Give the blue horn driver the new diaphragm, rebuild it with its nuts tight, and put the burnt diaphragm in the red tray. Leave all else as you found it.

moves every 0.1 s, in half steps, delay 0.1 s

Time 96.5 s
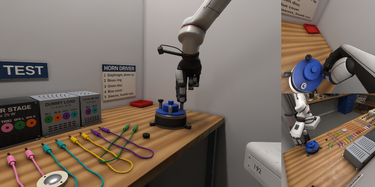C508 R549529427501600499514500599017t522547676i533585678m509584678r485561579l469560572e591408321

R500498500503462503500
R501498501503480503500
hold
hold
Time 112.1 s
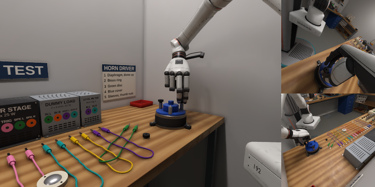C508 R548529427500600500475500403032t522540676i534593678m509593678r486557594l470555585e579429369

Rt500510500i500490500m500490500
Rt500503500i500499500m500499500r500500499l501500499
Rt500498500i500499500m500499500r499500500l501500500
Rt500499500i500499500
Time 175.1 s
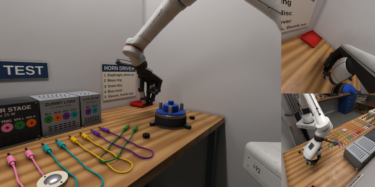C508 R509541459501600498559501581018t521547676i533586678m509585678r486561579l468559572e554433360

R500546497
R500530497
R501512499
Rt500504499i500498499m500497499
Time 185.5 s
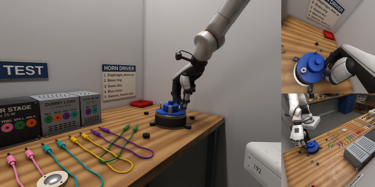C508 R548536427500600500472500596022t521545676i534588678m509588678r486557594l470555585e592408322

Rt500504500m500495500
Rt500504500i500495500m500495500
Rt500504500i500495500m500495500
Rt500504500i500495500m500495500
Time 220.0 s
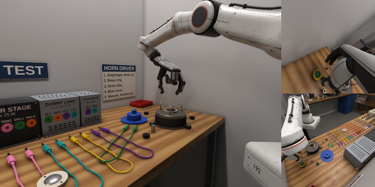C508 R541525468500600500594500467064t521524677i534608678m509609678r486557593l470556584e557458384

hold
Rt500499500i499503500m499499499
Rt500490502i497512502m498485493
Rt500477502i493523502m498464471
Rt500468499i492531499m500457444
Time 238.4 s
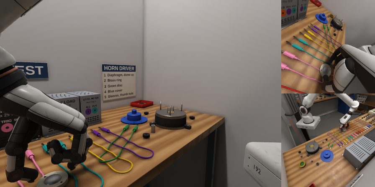C508 R456554326492599493575510566033t522529660i522605662m509562605r486557593l470555585e530436309

R503516500
hold
hold
R500508500
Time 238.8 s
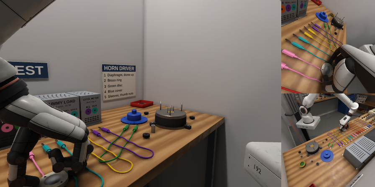C508 R456557326492600494575510566033t522529660i522603661m509562605r486557593l470555585e529438309

Rt501500500
Ri501498496
Ri501492496
Rt500501500i500499501
Rt500505499i500499502m500500498r500500498l501501498
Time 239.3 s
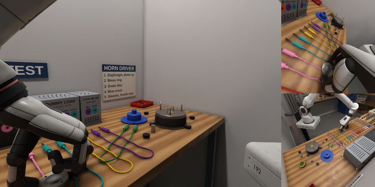C508 R456558326493600494575510566032t522528660i523602657m509562605r486557593l470555585e528438309

Rt500507499i500499502m500499495r500500496l501501496
Rt501507498i500498500r500500496
Ri500498499m500500495r500500496l500500496
Rt501504498m500500496r500500496l500501497
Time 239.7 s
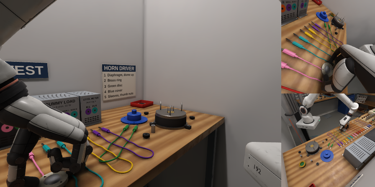C508 R456557326492599494575510566030t522530660i523601659m509561602r486557590l470556582e528438309

Rm500500496r500501496l500501497
Ri500497500m500501497l500501497
R503496500m500501497r499502498
R503492500
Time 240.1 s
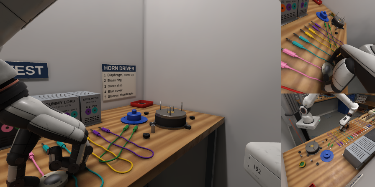C508 R456557326492599493575511566030t522530658i523601658m509561596r486558586l470557578e528438309

R503490500t501505498i501496498m500501499r499501498
R501490501m500501498r500501498l500501498
R501490501i501495498m500501497r500501497
R501490501
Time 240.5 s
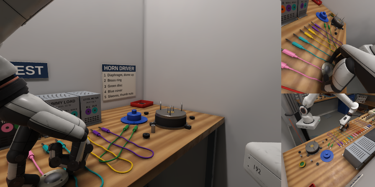C508 R456556326492599493575510566031t523530658i523601658m509563594r486559583l469558575e529437309

R503490500t500506499i500496499m500501497r500501497l500501498
R503490500
R501488501
R501488501
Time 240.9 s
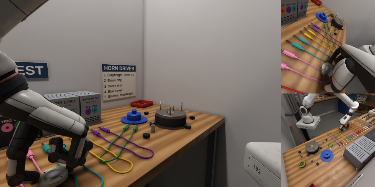C508 R456554326492599493575510566031t522530658i523601657m509564590r486560580l469559573e530437309

hold
hold
hold
R501486501500498500500
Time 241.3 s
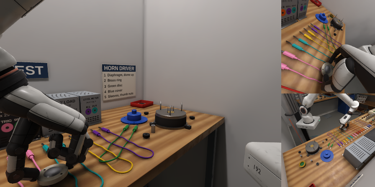C508 R456553326492599493575510566031t522530658i523601657m509564589r486560580l468559572e530436309

R501470501
R504456510500496500500
R506446521500492500500
R510444540500488500500
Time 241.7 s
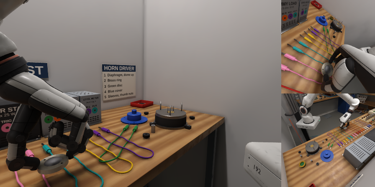C508 R457546327492599493573510568031t522530658i523601657m509564589r486560580l468559572e532434310

R514444556500486500500
R519452567500486500500
R521462571500484500500
R525470573500482500500
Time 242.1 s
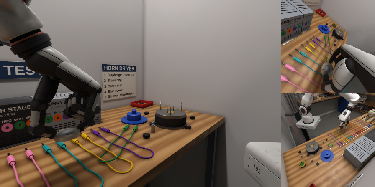C508 R460535340493599491565511575031t522530658i523601657m509564589r486560580l468559572e540427314

R528474573500480500500
R529478572501480501500
R532482572503480500500
R535484572501480499500
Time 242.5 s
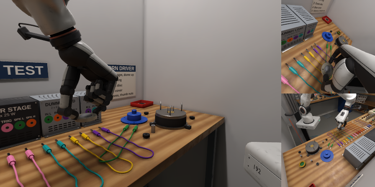C508 R466530356493599490552512584031t522530658i523601657m509564589r486560580l468559572e549421319

R538486572500478500500
R539488568501478501500
R542488568501478501500
R543490566501478501500
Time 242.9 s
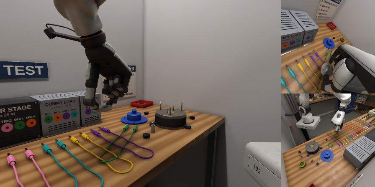C508 R474527371495599488537513592031t522530658i523601657m509564589r486560580l468559572e558416322

R546492566501478501500
R548492562503478500500
R549492561503478500500
R552494561501478501500
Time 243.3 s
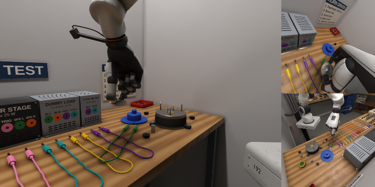C508 R484526385497599488520513597031t522530658i523601657m509564589r486560580l468559572e568413324

R554496557500478500500
R556496557500478500500
R558496555501478501500
R561496553501480501500
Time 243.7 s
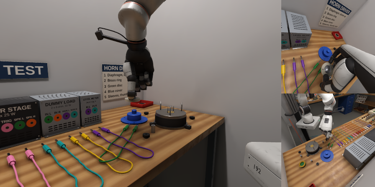C508 R494525396499599486505514599031t522530658i523601657m509564589r486560580l468559572e576410325

R562498551501480501500
R564500550501480501500
R565498548500482500500
R567500544501482499500
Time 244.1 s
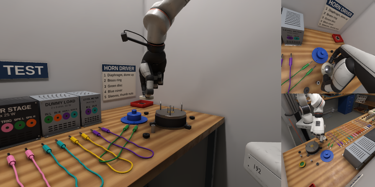C508 R509525409500599486487514598031t522530658i523601657m509564589r486560580l468559572e584409324

R568500543503484500500
R574504540500484500500
R571504537500486500500
R567508533501488499500
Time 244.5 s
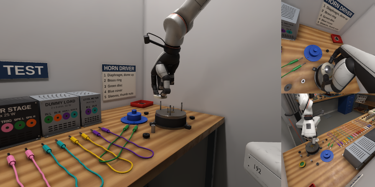C508 R525526419502599486474515596031t522530658i523601657m509564589r486560580l468559572e588408324

R556514524501492499500t502505499r499501499
R536528515501494499500
R515536505
R504536499
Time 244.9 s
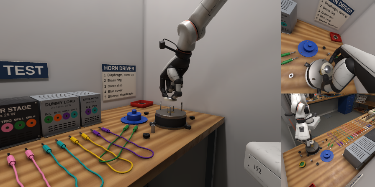C508 R535531424503599486468514594031t523530659i523601657m509564589r485561579l468559572e589408325

R501528499
R500514500
hold
hold
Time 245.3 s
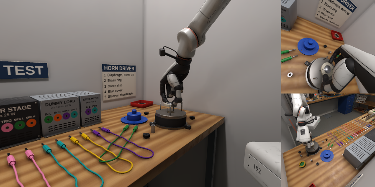C508 R535536424504599486469514594031t524530659i523601657m509564589r485561579l468559572e587409328

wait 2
R500500497
R499500496
hold
R499498499
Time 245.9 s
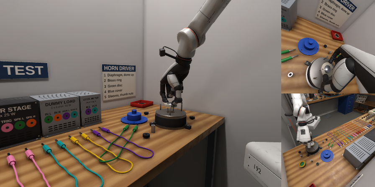C508 R535536423504599487469514594031t524530659i523601657m509564589r485561579l468559572e587409328

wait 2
R501500499500498500500
R503502500499496499500
R503506500499496499500
R500508500t500505498
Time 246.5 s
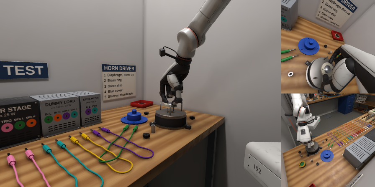C508 R535536423504599486468514594031t524530659i523601657m509564589r485561579l468559572e587409329

R500508500
R501508499
hold
hold
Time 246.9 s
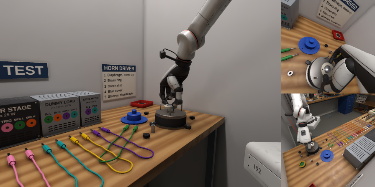C508 R535538424505599486467515593031t523530658i523601657m509564589r485561579l468559572e587409330

hold
R499510499
R499518499
R499522499
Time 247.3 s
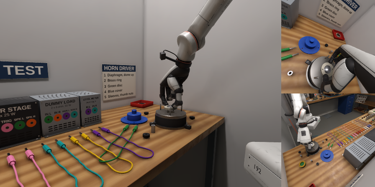C508 R535540423505599486467515593031t523530658i523601657m509564589r485561579l468559572e586409330

R500516500
R501510499
hold
hold
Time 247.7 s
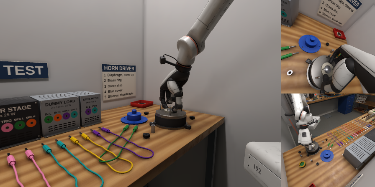C508 R535543424505599486467515593031t523530658i523601657m509564589r485561579l468559572e585410333

hold
Rt500503499i501498499
Rt500499500i500499500
Rt499499502i499501502
R499494499t496498504i499502504
R499474499t499499503
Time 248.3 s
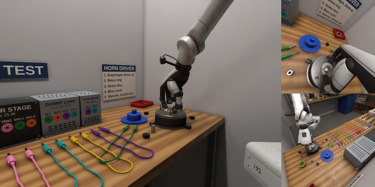C508 R535543424505599486467515593033t523529659i523601658m509564589r485561579l468559572e585410333

R500452500
R501432499m500499505r500498503l501498503
R501426499t501501499i500501500m500499508r500499505
R500440500m500500508r501496507l501497508
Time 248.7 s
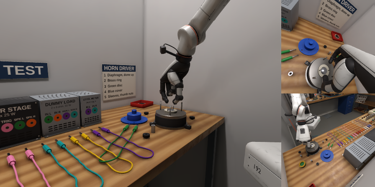C508 R535534424504599486467514593034t522528662i522603661m509564591r485560580l468559573e588409327

R500458500t500500499m500500508r500498508l500500505
R499478499m500499507r500499506l501499504
Rm500499506r500501505l501500502
Rr500500503l501500502
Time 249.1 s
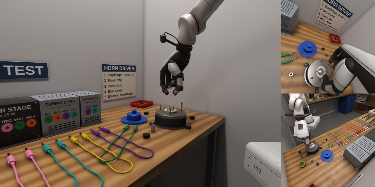C508 R535524423504599486467514593033t522529660i522604661m509562603r486557590l469556580e591408323

Rr500500503l501500502
Ri500500501l500500502
Rt500496504i500506506m500500506
Rt502484513i502520515m498502530
Rt500470516i505534515m498532559
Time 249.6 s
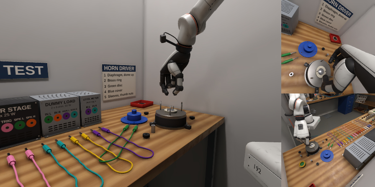C508 R535524423505599486467515593035t522527661i522606664m509562607r486557594l469556583e590408323

Rt497465509i506530508m500576561l501499501
Rt500475502i506516501m502572537
Rt500488499i507508499m502544510
Rt500495499i505506499m501521500
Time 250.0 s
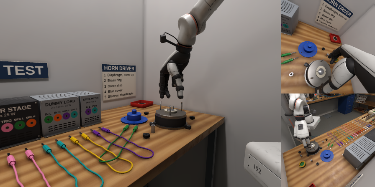C508 R535524424505599486467515593125t521489676i529643678m508628678r486557594l470555584e590408323

hold
hold
R501498516501506501500t500504501i500498501m500496500
R502498537501512501500t500509501i500492500m500489500
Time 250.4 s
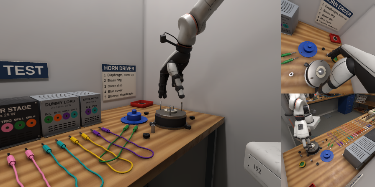C508 R535524424505599486467515593137t522485675i533648677m509648678r486557594l470555584e590408323

R504500560503522500500t500512501i500488500m500488500
R505500575506532500500t500513500i500489500m500488500
R506500579508540500500t500512500i500489500m500488500
R508498581510544499500t499512500i500487500m500488500
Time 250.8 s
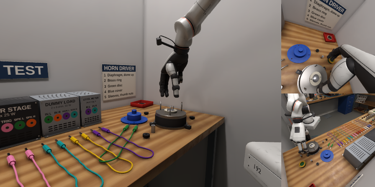C508 R536524435502599487482513597116t522498677i533635678m509635678r486557594l470555584e587409330

R511498578510546499500t500513500i500488500m500488500
R512500577510548499500t500512500i500488500m500488500
R515510577510548496500t500510500i500488500m500488500
R515522571509546495500t500509500i500495500m500495500
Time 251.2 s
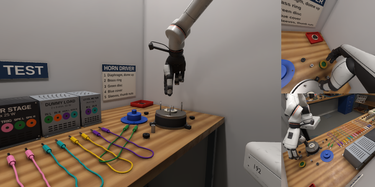C508 R538525453497600492517508598084t522514677i533619678m509619678r486557594l470555584e581413342

R511540555509542495500t500502500i500495500m500496500
R509554538509536495500t500502500
R505558520507528496500t500501500i500498500
R503552509506520497500t500513499i500494500m500494499r500500497l501501498
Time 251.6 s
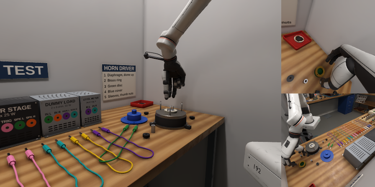C508 R541533466499600497547503588070t522520677i533611678m509611678r486557594l470555584e573421355

R501540501506512497500t500501500i500499500m500499500r500499500l501500500
R501530499503506497500t500499500r500500501l500500501
R500516497
Rt500498500
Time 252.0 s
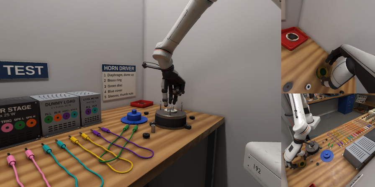C508 R541542468500600500556500583063t521525677i533609678m509609678r486557593l470555584e569425360

hold
hold
R503512497500498500500
R504526496
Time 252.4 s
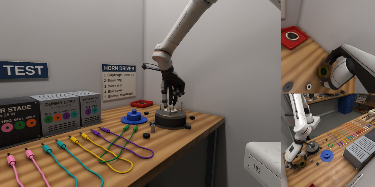C508 R541543468500600500556500583066t521523677i533610678m509610678r486557594l469556585e569426360

R504534496
R501528499
R501520499
R500514497
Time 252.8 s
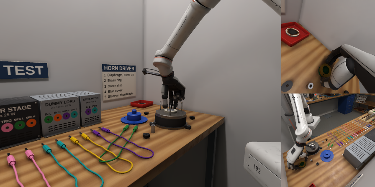C508 R542550468500600500555500583066t521523677i533610678m509610678r486557594l469556585e568428363

R500508497
hold
hold
hold
hold
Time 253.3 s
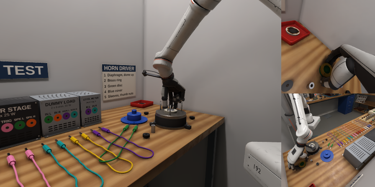C508 R542552468500600500555500583066t521523677i533610678m509610678r486557594l469556585e568428363

R501498499500498500500t500506500i500494500m500495500
Rt500510500i500490500m500490500
Rt500504500i500499500m500498500r500500499l501500499
Rt500499500i500499500m500499500l501500500
Rt500502500i500498500m500499500
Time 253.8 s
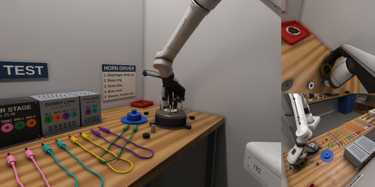C508 R542552468501600500554500584055t521528677i533605678m509605678r486557594l470556584e568428363

Rt500506499i500495499m500495499r500500497l500500498
Rt501510499i500494499m500494499r500500496l501500496
R500496497r500500496
R500486497t501510499i500494500m500495499r500500496l501501496
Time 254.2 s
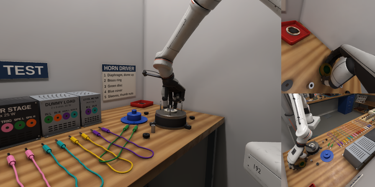C508 R542552468501600500554500584052t521529677i534602678m509602678r486557590l470556581e568428363

R499474499i499494499r500500496l501501496
R500452497r500501496
R499430493i499495499r500501496l500501497
R494414479
